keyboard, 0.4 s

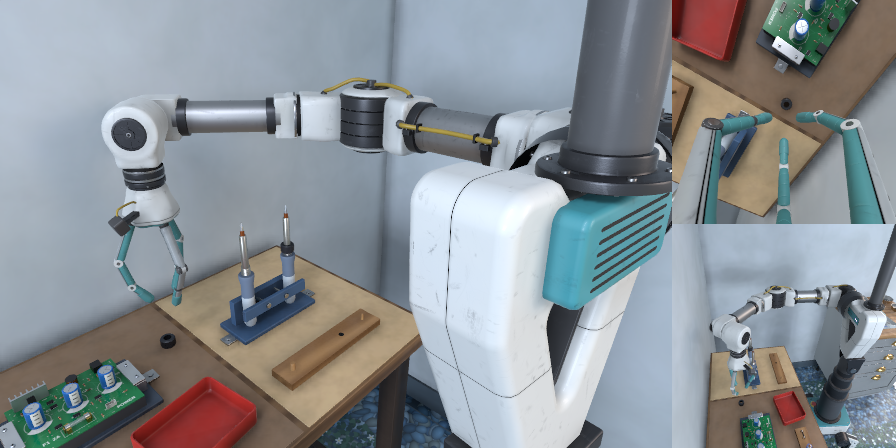R -293 461 670, 0 100 0, -75 0 66, 42, tips 0 -27 200, 24 14 200, -24 14 200. Base. Camera 564, 0 44 90, 100 -1 0

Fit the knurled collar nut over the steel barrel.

> a4 f25 s7 q4
